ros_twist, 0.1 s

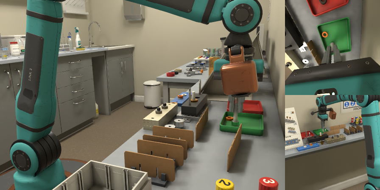R 663 323 54, 0 0 -100, 92 38 0, 9. Camera 952 -253 244, -73 65 -24, 67 74 -4

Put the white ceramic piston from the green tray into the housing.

twist: {linear: {x: -0.052, y: 0.025, z: 0.166}, angular: {x: 0.00, y: 0.00, z: 0.00}}
gripper: {position: 0.006}
